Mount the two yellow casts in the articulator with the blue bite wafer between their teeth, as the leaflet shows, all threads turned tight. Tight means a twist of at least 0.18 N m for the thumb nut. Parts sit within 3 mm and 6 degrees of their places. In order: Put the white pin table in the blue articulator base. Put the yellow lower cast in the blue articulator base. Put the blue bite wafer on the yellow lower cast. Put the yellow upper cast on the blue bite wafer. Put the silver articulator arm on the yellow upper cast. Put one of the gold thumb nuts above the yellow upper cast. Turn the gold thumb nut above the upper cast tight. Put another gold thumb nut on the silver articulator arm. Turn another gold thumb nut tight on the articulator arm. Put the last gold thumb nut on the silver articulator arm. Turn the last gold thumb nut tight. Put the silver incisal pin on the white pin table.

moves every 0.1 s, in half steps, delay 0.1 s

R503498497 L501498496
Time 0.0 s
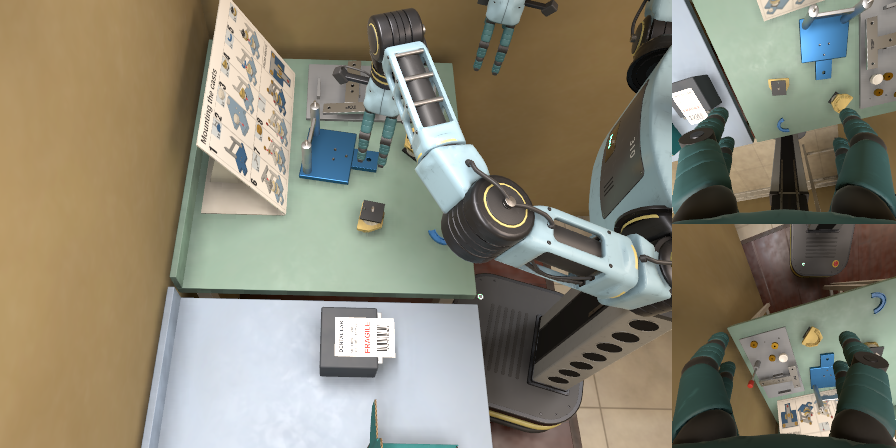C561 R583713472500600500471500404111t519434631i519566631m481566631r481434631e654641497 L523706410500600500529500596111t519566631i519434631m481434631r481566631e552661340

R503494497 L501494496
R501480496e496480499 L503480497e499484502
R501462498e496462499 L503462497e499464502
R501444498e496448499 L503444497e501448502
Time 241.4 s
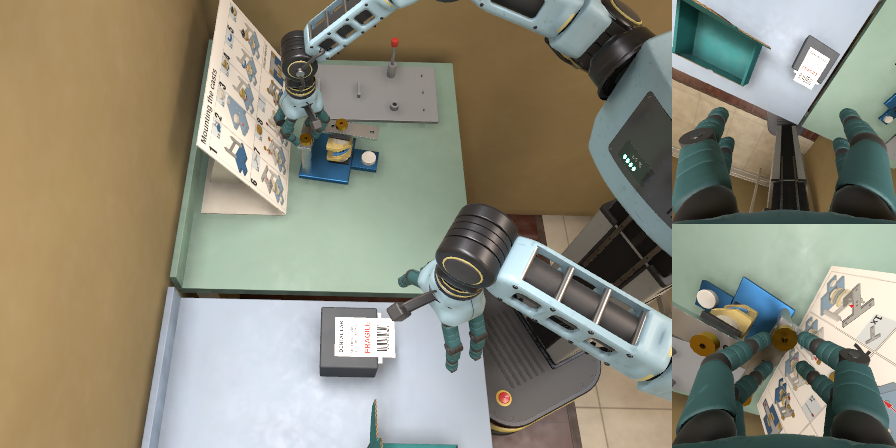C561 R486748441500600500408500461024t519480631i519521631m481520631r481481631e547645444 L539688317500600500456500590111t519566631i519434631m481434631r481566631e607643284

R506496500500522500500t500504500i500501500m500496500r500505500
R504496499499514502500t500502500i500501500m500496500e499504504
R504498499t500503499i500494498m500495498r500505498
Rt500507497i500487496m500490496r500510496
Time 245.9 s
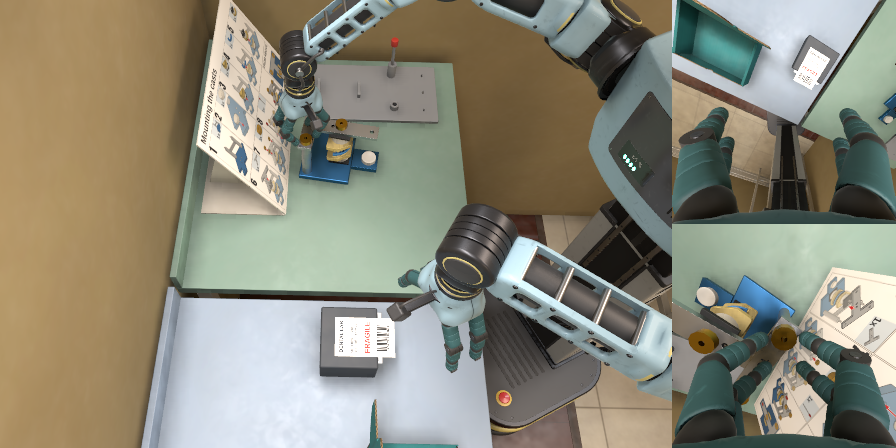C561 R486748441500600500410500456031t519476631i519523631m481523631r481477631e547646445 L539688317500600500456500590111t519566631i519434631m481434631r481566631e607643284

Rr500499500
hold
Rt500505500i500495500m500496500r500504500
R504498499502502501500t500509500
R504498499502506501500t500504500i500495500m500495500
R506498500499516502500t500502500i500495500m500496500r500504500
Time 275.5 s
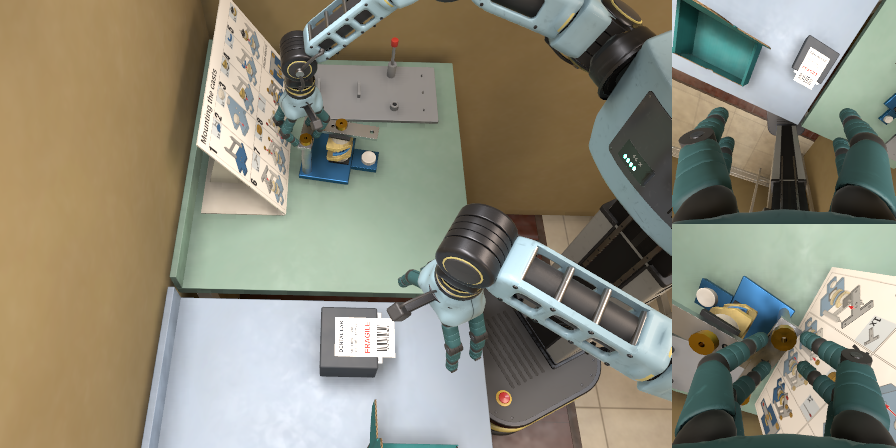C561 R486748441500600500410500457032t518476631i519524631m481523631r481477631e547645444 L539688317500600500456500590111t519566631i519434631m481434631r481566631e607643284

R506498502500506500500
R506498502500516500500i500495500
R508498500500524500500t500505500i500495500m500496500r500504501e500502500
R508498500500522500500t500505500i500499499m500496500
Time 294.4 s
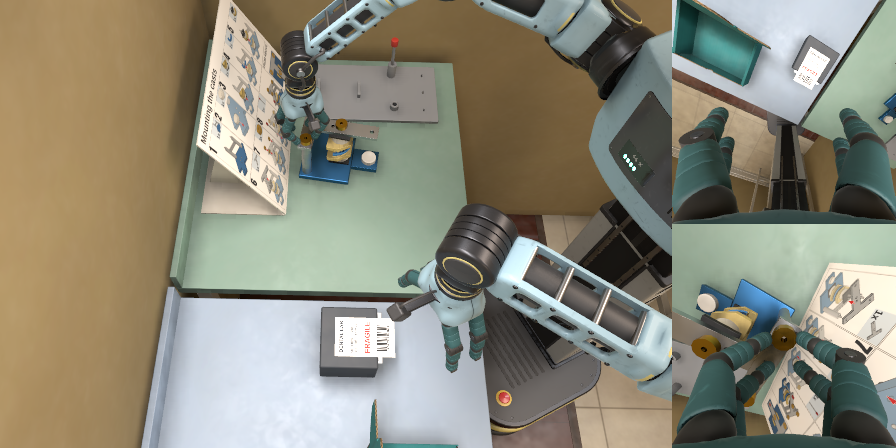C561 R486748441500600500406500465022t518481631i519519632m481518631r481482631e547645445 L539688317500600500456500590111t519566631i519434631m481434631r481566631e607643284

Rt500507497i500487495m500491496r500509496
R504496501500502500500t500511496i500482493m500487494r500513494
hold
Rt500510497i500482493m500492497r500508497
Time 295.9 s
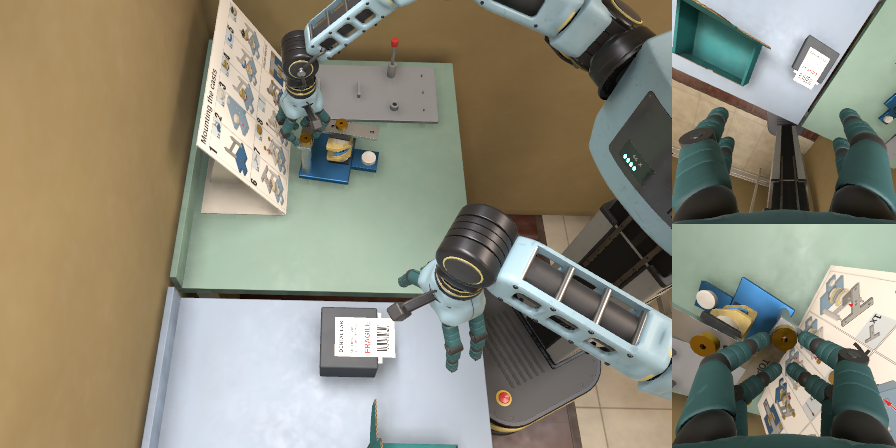C561 R486748441500600500410500457031t519476631i519524631m481513628r481487628e547646445 L539688317500600500456500590111t519566631i519434631m481434631r481566631e607643284

Rm500508502r500492502
Ri500499500
hold
hold
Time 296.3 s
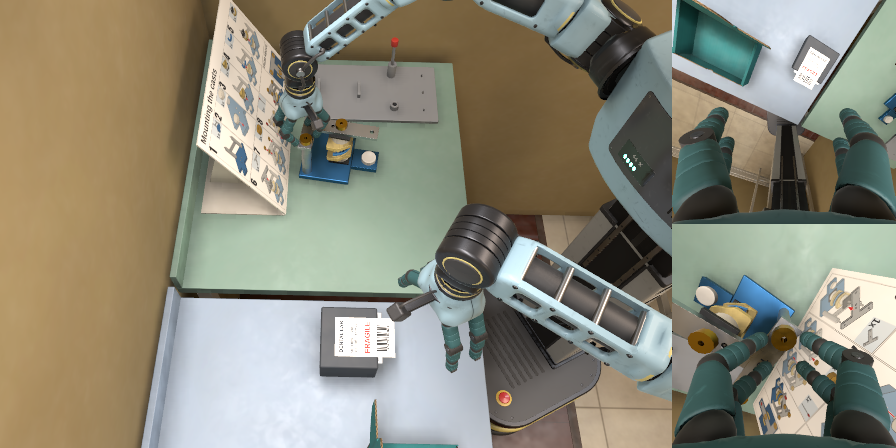C561 R486748441500600500411500455031t519476631i519524631m481523631r481477631e547646445 L539688317500600500456500590111t519566631i519434631m481434631r481566631e607643284

R504498499500504500500t500509500i500491500m500496500r500504500
R504498499500508500500i500496500
R506498500500516500500t500504500i500496500
R508498500500524500500t500499500i500501500m500496500r500504500
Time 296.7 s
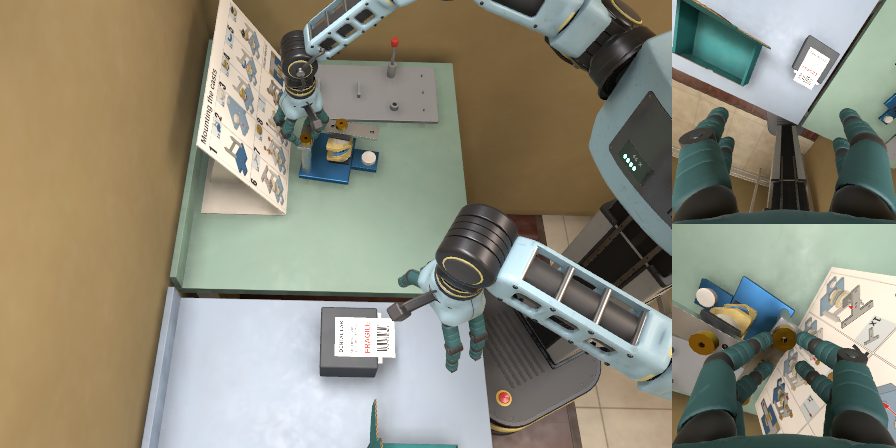C561 R486748441500600500409500459022t518481631i519520631m481520631r481480631e547645445 L539688317500600500456500590111t519566631i519434631m481434631r481566631e607643284

R506498500500522500500m500496500r500504500
R506498500500516500500m500496500r500504500
Rt500504499i500494499m500496499r500504499
Rt500509497i500487496m500491496r500509496
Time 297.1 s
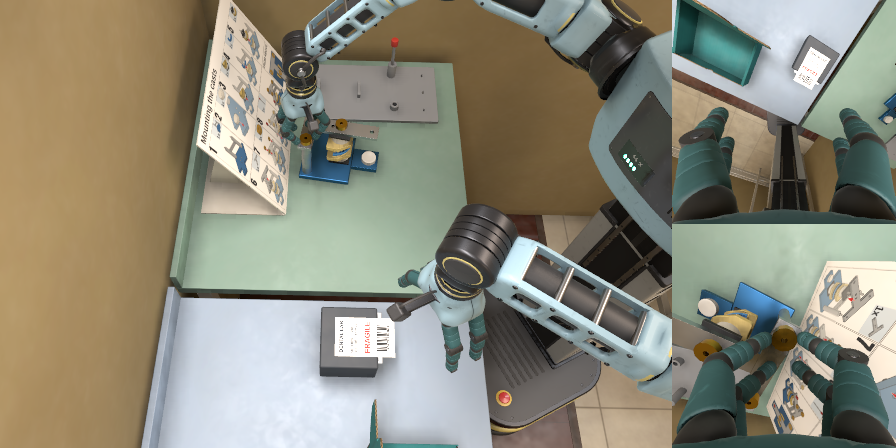C561 R486748441500600500405500469023t518481631i519521631m481516631r481485631e547645444 L538688317500600500456500590111t519566631i519434631m481434631r481566631e607643284

Rt500512496i500482494m500486494r500514494
Rm500488495r500512495
Rt500511497i500483494
hold
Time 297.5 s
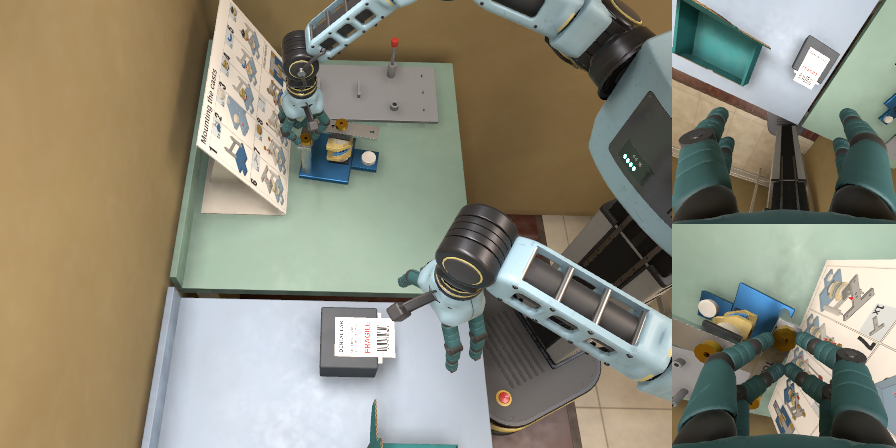C561 R486748441500600500405500469019t519483631i519519631m481506627r481494627e547645444 L539688317500600500456500590111t519566631i519434631m481434631r481566631e607643284

hold
R502496501500498500500t500505498i500491497m500498499r500502499
R502498501500494500500t500500499i500499500m500501500r500499500
R501498498500488500500t500498500i500502500m500502500r500498500
R501498498500484500500t500496500i500504500m500504500r500496500
R501498498500482500500t500495500i500506500m500510502r500490502
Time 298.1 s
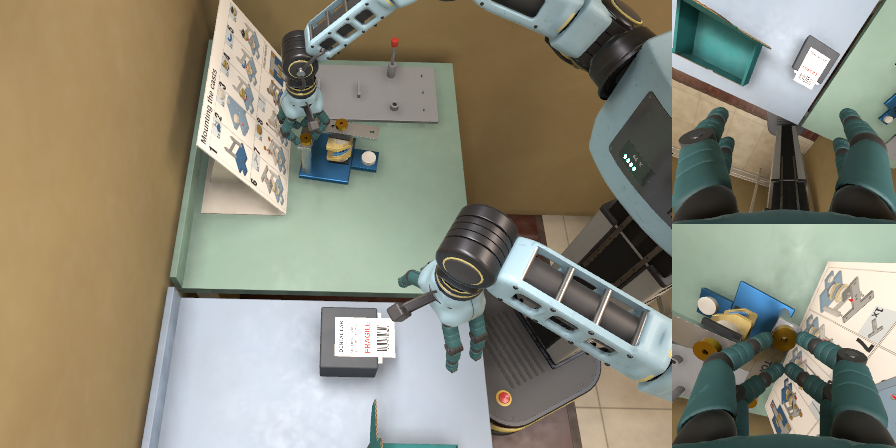C561 R486748441500600500407500464024t519480631i519521631m481508627r481492627e547645445 L539688317500600500456500590111t519566631i519434631m481434631r481566631e607643284

R502498499500482500500t500494500m500512503r500488503
Rt500497500i500501500m500511503r500488503
R502496499m500508502
Ri500499500m500505502r500495502
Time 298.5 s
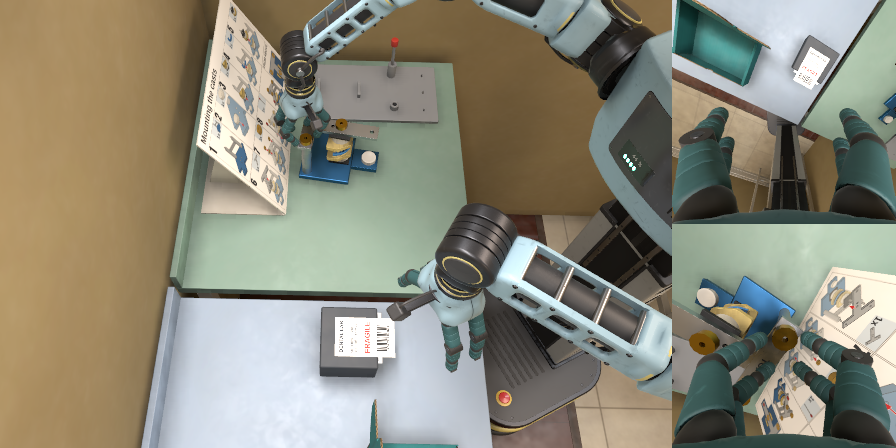C561 R486748441500600500410500457032t519476631i519524631m481520630r481480630e547646445 L538688317500600500456500590111t519566631i519434631m481434631r481566631e607643284

Rm500504501r500497501
Rr500498501
hold
Rr500499500
Rt500505500i500495500m500495500r500505500
R504498499501502502500t500510500m500495500
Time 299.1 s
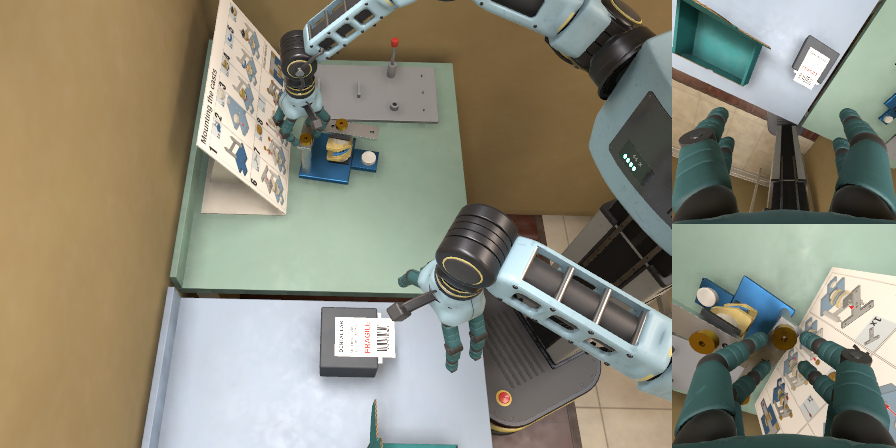C561 R486748441500600500410500457030t519476631i519523631m481523631r481477631e547646445 L539688317500600500456500590111t519566631i519434631m481434631r481566631e607643284

R504498499501506502500t500504500i500495500
R506498500500516500500t500504500i500495500m500495500r500505500
R508498500500524500500t500498500i500499500m500495500r500504500
R508500500500522500500t500502499i500496499m500498499r500502499
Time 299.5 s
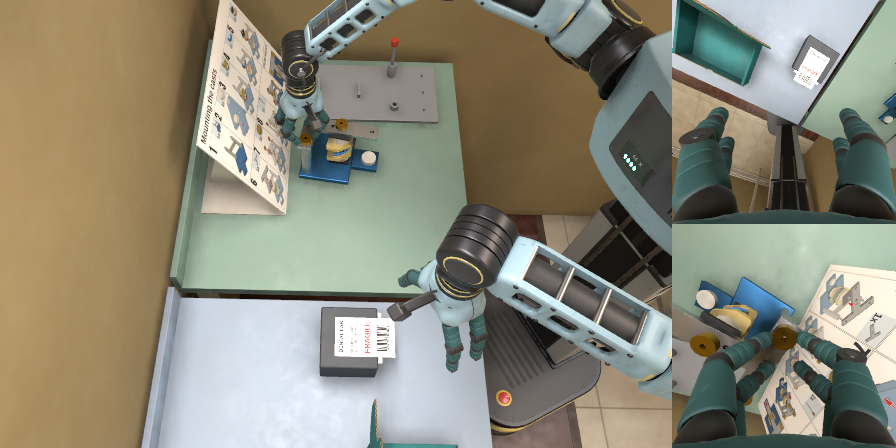C561 R486748441500600500407500464022t519481631i519520632m481517631r481483631e547645445 L539688317500600500456500590111t519566631i519434631m481434631r481566631e607643284

R506498500500514500500t500506498i500490496m500493497r500507497
R504498499t500511497i500484494m500488495r500512495
Rt500511497i500483494m500487495r500513495
Ri500483493r500510496
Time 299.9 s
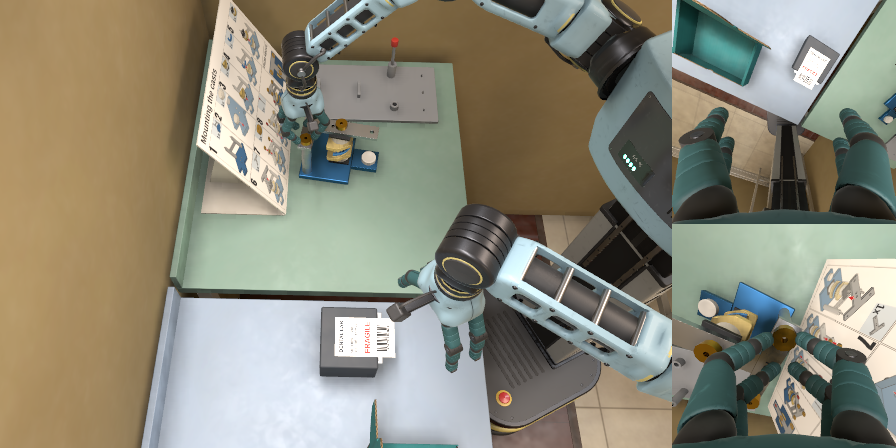C561 R486748441500600500405500470019t519483631i519519631m481507627r481493627e547645444 L538688317500600500456500590111t519566631i519434631m481434631r481566631e607643284

Ri500482494
Rt500510496
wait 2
R502498499500498500500t500505498i500491497m500498499r500502499
R502496499500496500500t500500501i500500499m500499500r500499500
R502496499500488500500t500498500i500502500m500502500r500498500
R502498499500484500500t500496500i500504500m500504500r500496500
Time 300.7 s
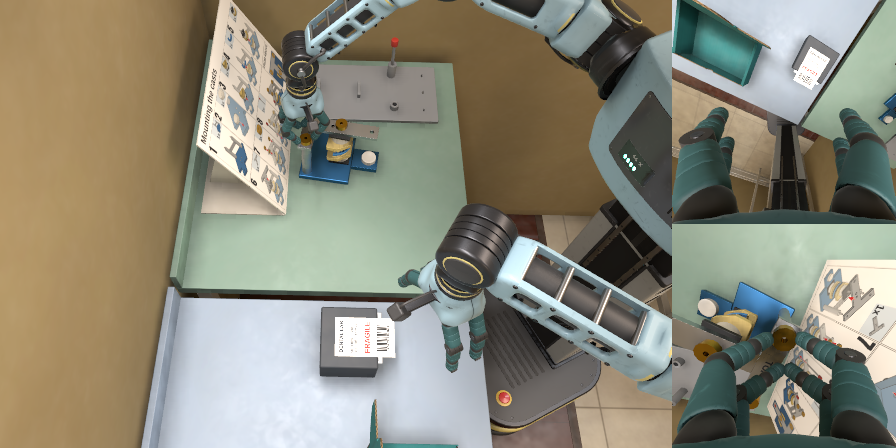C561 R486748441500600500405500469021t519482631i519519631m481507627r481493627e547645444 L539688317500600500456500590111t519566631i519434631m481434631r481566631e607643284

R501498498500480500500t500494500i500506500m500510502r500490502
R501498498500482500500t500494500m500512503r500488503
Rt500498500i500502500m500512503r500488503
Ri500499500m500509502
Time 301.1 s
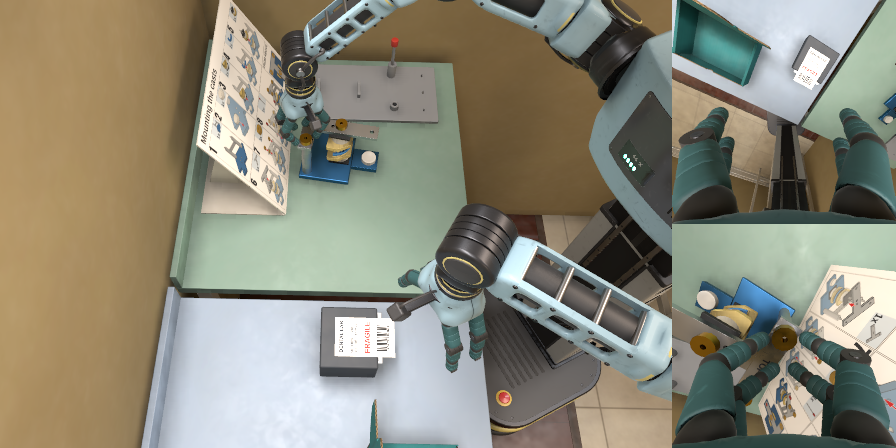C561 R486748441500600500409500458033t519476631i519525631m481516629r481484629e547646445 L538688317500600500456500590111t519566631i519434631m481434631r481566631e607643284

Rr500495501
Ri500499500m500503501r500497501
Rm500502501
hold
Rr500499500
Rt500505500i500495500m500495500r500505500
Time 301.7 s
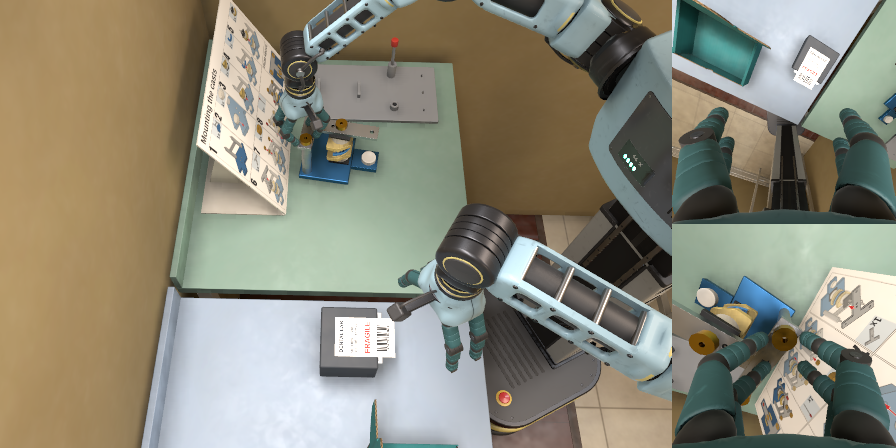C561 R486748441500600500410500457031t519476631i519524631m481524631r481477631e547646445 L539688317500600500456500590111t519566631i519434631m481434631r481566631e607643284

R504498499500502500500
R504498499500506500500i500495500m500495500
R506498500500516500500t500505500i500495500m500495500r500505500
R508498500502524501500t500501500i500498500m500499500r500501500
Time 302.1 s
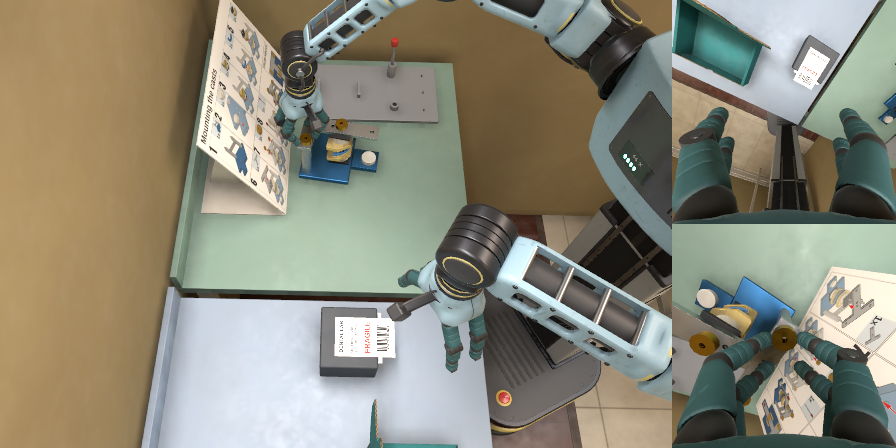C561 R486748441500600500409500459023t519481631i519520631m481519631r481481631e547646445 L539688317500600500456500590111t519566631i519434631m481434631r481566631e607643284

R508496500501522502500t500504499i500492498m500494498r500506498
Rt500508497i500486495m500489496r500511496
R504498501500506500500t500510496i500482493m500485494r500514494
hold
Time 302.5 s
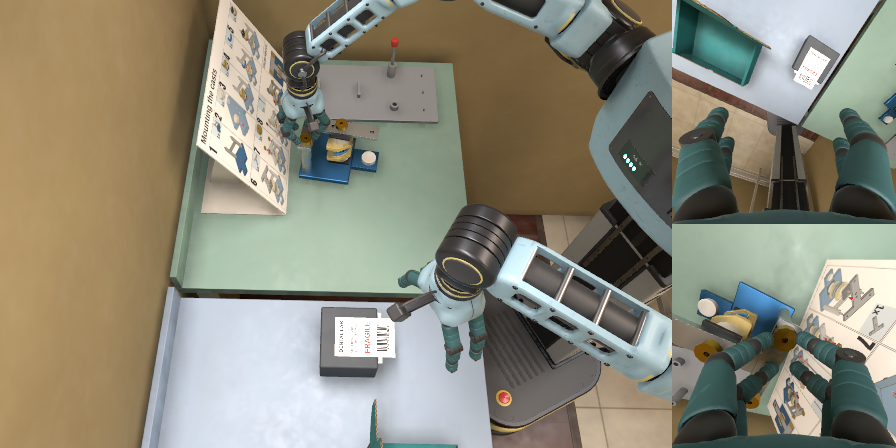C561 R486748441500600500405500470020t519483631i519519631m481509628r481491628e547644444 L538688317500600500456500590111t519566631i519434631m481434631r481566631e607643284

Rt500511496i500481493m500492497r500508497
hold
Ri500482493
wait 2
R502496499500498500500t500505498i500491497m500497499r500502499
R502496499500494500500t500499500i500499500m500500499r500500499
R502496499500488500500t500498500i500502500m500502500r500498500
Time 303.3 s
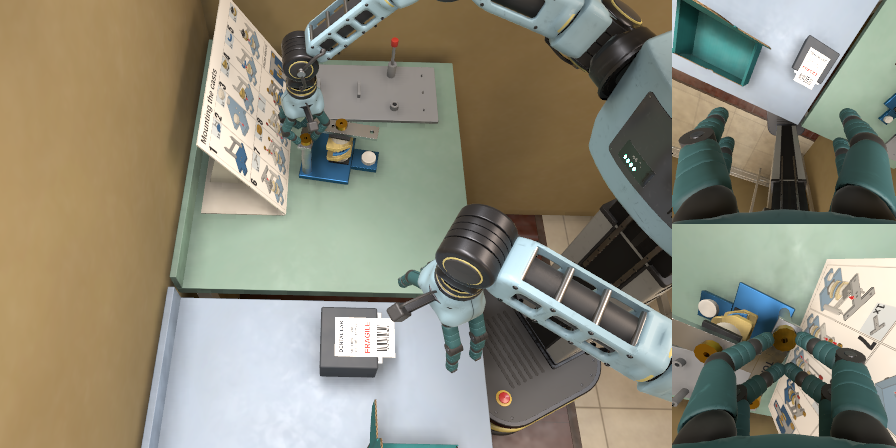C561 R486748441500600500405500469020t519482630i519519631m481507627r481494627e547645444 L539688317500600500456500590111t519566631i519434631m481434631r481566631e607643284

R502496499500484500500t500496500i500504500m500504500r500496500
R501498498500482500500t500494500i500506500m500511502r500490502
R501498498500482500500m500512503r500488503
Rt500498501i500502500m500512503r500488503
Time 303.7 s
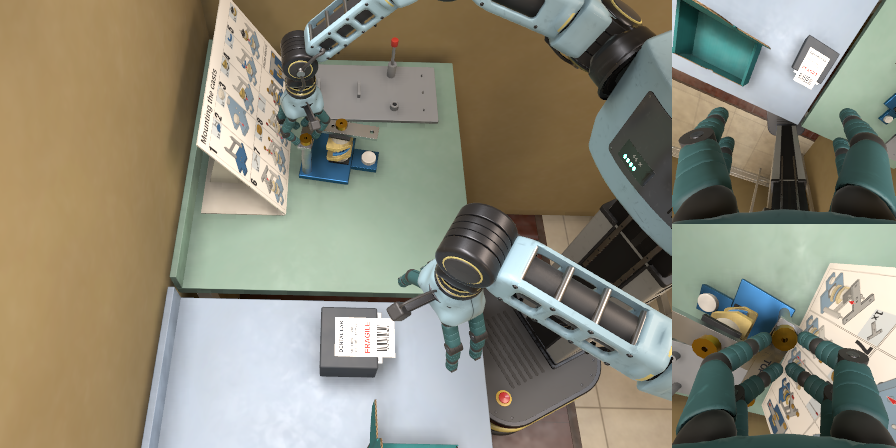C561 R486748441500600500408500462027t519478631i519522631m481510628r481490628e547645444 L539688317500600500456500590111t519566631i519434631m481434631r481566631e607643284

R502498499499494502500m500508502r500491502
Rm500505501
Ri500499500r500497501
hold
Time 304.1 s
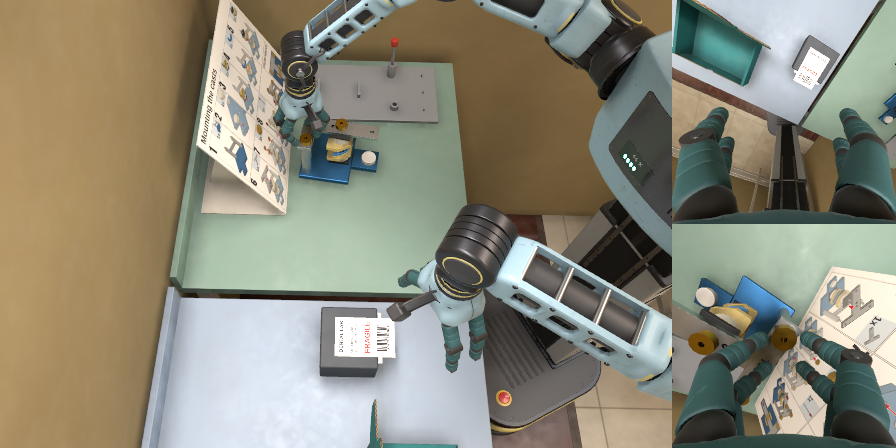C561 R486748441500600500410500457032t519476631i519525631m481522631r481478630e547645445 L538688317500600500456500590111t519566631i519434631m481434631r481566631e607643284

hold
R504498499500502500500t500506499i500494499m500496500r500504500
R504498499500506500500r500505500
R506496500500516500500t500506499
R508496500500524500500t500505500i500495500m500496500r500505500
